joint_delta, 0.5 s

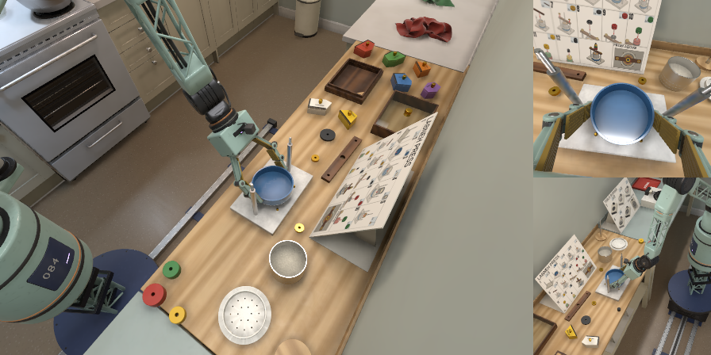R joints -37 49 118 -96 35 -21, 744 293 866, 53 -31 -79, -51 -86 0, 135. Torso joints 161. Base. Camera 788 -196 1626, -6 55 -83, 100 6 -3

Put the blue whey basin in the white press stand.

R501516500470501536515 B500500500
